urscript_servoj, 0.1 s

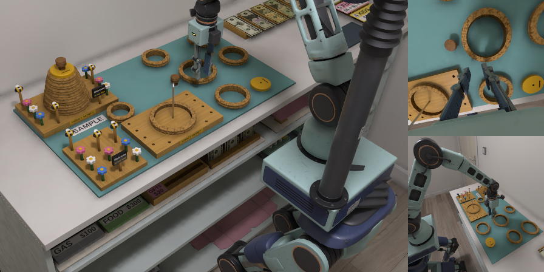R joints 6 32 2 101 -1 45 -3, 536 -38 82, 3 0 -100, 0 -100 0, 31. Torso joints 313. Base. Camera -430 917 1021, 52 -53 -67, -68 -73 5
servoj([0.1033, 0.5576, 0.0337, 1.7637, -0.0181, 0.7903, -0.0585])
rq_move(197)
set_torso([0.313])
set_base([0.000, 0.000, 0.0000])

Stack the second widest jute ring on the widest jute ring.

servoj([0.1733, 0.6473, 0.0269, 1.6222, -0.0181, 0.8501, -0.1363])
set_base([0.000, 0.000, -0.0003])
